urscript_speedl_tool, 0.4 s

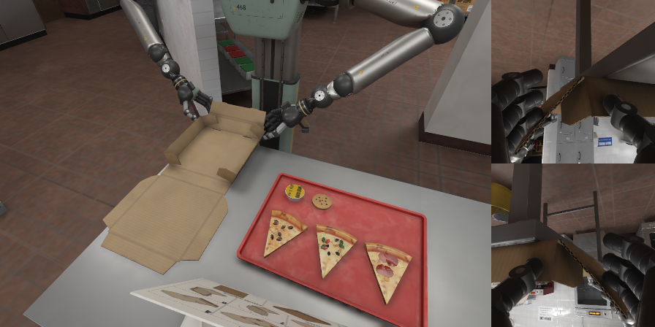R -184 609 972, 58 62 -53, 65 3 76, 62, tips 0 -41 145, 23 39 146, 0 39 147, -23 39 147. L 64 609 857, -78 63 8, -13 -4 -99, 63, tips 0 41 145, 23 -39 147, 0 -39 147, -23 -39 147. Base. Camera 1526, -2 67 74, 100 3 0

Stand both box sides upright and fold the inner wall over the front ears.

speedl(in_tool([-0.037, 0.002, 0.026, -0.12, 0.13, 0.33]), a=5) # right
rq_move(130) # right
set_thumb([0.000, 0.000, 0.000]) # right
set_index([0.000, 0.000, 0.000]) # right
set_middle([0.000, 0.000, 0.000]) # right
set_ring([0.000, 0.000, 0.000]) # right
speedl(in_tool([-0.037, -0.001, 0.022, 0.14, 0.14, -0.35]), a=5) # left
rq_move(130) # left
set_thumb([0.000, 0.000, 0.000]) # left
set_index([0.000, 0.000, 0.000]) # left
set_middle([0.000, 0.000, 0.000]) # left
set_ring([0.000, 0.000, 0.000]) # left
set_base([0.000, 0.000, 0.000])
